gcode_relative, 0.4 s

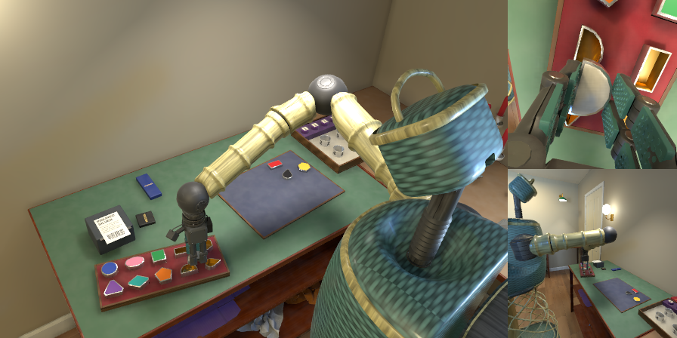R 618 86 79, 0 0 -100, 93 -37 0, 34. Camera -117 576 1156, 55 -53 -65, -67 -75 4

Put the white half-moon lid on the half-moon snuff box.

G91 G1 X-4.8 Y16.2 Z-8.9 A0.0 B0.0 C0.0 S26.5
